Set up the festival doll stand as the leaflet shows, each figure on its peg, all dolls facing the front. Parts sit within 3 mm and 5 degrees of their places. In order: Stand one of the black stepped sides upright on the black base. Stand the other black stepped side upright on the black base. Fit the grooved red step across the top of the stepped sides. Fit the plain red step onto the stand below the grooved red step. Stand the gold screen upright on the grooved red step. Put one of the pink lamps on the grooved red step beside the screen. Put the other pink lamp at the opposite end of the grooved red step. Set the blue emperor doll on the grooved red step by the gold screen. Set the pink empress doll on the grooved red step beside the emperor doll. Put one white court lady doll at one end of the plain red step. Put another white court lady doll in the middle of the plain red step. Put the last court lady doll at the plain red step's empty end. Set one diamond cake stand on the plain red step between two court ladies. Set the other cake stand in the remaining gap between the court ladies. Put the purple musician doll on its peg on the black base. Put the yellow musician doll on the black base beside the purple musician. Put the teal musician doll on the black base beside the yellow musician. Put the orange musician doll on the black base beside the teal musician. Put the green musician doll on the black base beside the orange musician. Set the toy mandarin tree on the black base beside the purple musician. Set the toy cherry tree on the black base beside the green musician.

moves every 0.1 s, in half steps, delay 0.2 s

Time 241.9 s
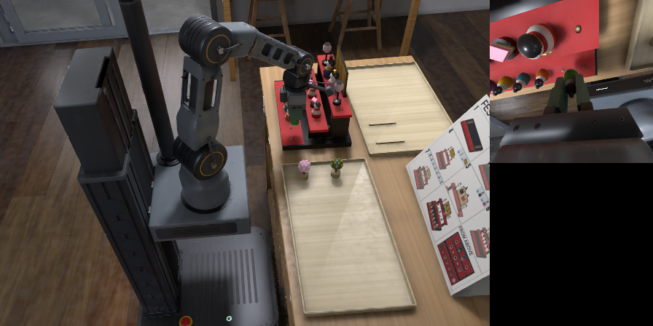C546 R524719511500600499501499400017e471623465

R498518507
hold
R500502500
hold
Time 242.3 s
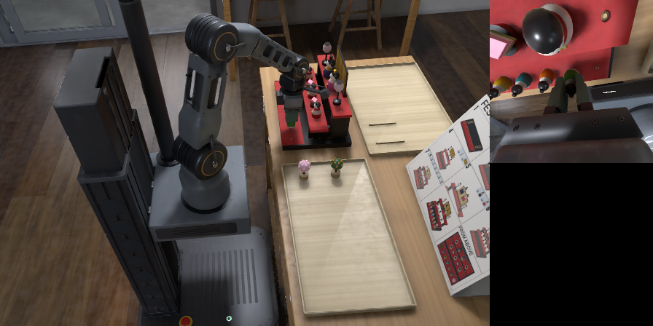C546 R524723513500600500502500400017e473623467

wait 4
R500502500
R500504500501500502500
R500504500
R502506499
R499506498
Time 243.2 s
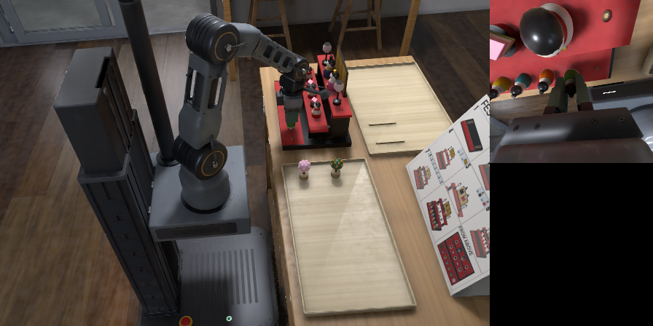C546 R523724513499600500502500400017e473624468

R499508498
R500508500
R500508500
R500506500
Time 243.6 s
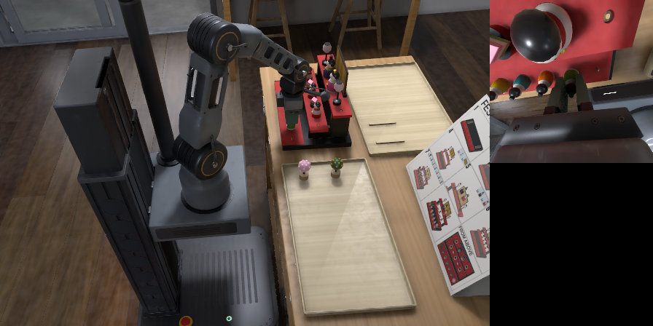C546 R523725513499600500502500400017e474624468

R500508500
R500508500
R500506500
hold
